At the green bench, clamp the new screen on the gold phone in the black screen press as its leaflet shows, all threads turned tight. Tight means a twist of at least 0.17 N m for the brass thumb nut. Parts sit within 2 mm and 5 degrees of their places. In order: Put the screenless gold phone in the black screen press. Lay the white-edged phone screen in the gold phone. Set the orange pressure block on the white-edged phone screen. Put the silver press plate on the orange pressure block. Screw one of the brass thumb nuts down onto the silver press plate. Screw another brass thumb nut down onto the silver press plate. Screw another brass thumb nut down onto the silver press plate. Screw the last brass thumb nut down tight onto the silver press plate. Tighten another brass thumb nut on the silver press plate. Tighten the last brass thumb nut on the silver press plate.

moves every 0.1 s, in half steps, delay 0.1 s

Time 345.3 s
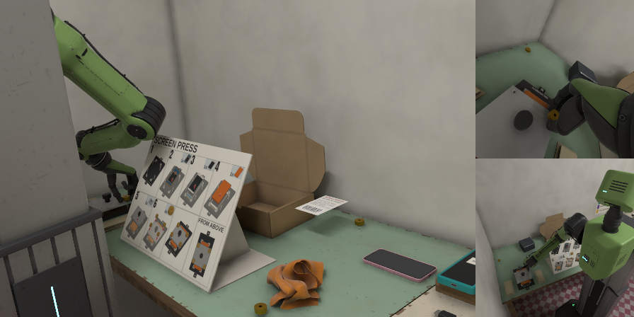C516 R398627612501600501577499564019t516530624i524564625m507565626r490540566e434557552

R503498501498452501500t500498499i500503500
R503500501496406502500t500503500i500499500m500497499
R502500499496382502500t500509498i500496499m500495499r500500499
R501500497496392502500t501518495i499491498m500492498r500500497
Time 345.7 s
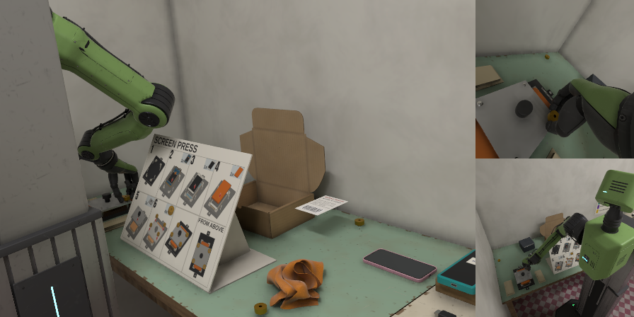C516 R398627612501600499543501590021t516529624i524565625m506564625r490540566e441550552

R502502499498472501500t501527490i498488496m500488495
R500502500503562501500t500522492i498490497m500490496r500500497
R498500501504614500500t499520494i499492498m500492497r500500497
R497500499504608498500t500514496i499495499m499494498r500500498
